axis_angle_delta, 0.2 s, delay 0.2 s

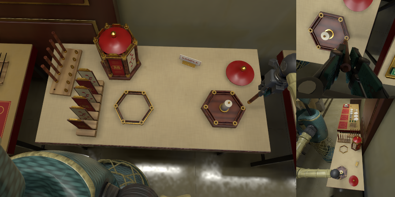R 626 -667 299, 1 1 -100, 6 -100 -1, 13. Base. Camera 156 -255 1252, 33 8 -94, 19 -98 -1

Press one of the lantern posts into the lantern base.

position: 0.1 -0.7 -7.6; rotation: -0.70 -0.72 0.03 0.3; gripper: 0.0
base: 0.0 0.0 0.0
